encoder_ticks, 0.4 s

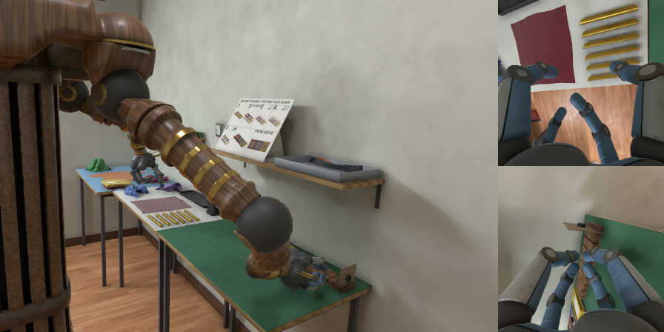R joints 73 62 -136 100 -44 -56 -25, 716 -388 69, 95 -12 -30, -17 61 -77, 17, tips 0 -19 179, 18 0 179, 0 19 179, -19 0 179. L joints -16 67 98 115 -47 -86 19, 542 628 196, 30 17 -94, 49 -87 0, 123, tips 0 83 179, 70 0 179, 0 -60 179, 13 0 156. Torso joints 382. Base. Camera -210 -1042 627, 65 74 -17, 76 -65 5
2875,2758,500,3188,1553,1416,1760,17,0,-19,179,18,0,179,0,19,179,-19,0,179,1866,2813,3163,3351,1514,1072,2270,123,0,83,179,70,0,179,0,-60,179,13,0,156,382,0,0,2048

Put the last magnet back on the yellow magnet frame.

2925,2742,511,3130,1466,1479,1911,17,0,-18,179,18,0,179,0,18,179,-19,0,179,1866,2814,3162,3351,1513,1072,2270,123,0,83,179,70,0,179,0,-60,179,13,0,156,381,0,0,2048
